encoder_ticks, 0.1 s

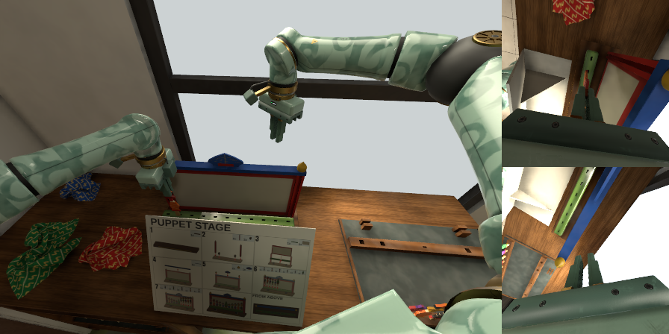R joints 109 37 -107 83 -108 102 -102, 520 -235 370, 0 0 -100, 92 39 0, 11. L joints 82 18 -89 70 114 -102 -27, 530 98 237, 0 0 -100, 93 -38 0, 4. Torso joints 487. Base. Camera 105 -25 689, 69 -22 -69, -31 -95 0
3287,2473,827,2990,819,3213,888,11,2979,2250,1039,2850,3339,882,1738,4,487,0,0,2048

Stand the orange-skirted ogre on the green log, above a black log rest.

3287,2472,827,2989,819,3214,889,11,2978,2247,1040,2841,3339,883,1733,0,487,0,0,2048
